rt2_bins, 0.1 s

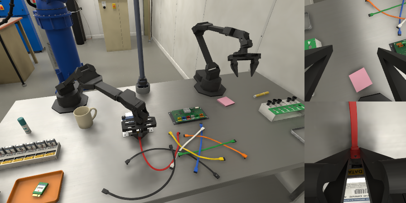R 448 -74 33, -14 -2 -99, 5 -100 2, 13. L 309 494 234, 60 -10 -79, -26 -96 -7, 66. Camera 998 -104 646, -79 13 -60, 17 99 -1

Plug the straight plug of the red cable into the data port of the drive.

0 127 128 128 129 128 128 221 128 128 128 128 128 128 0
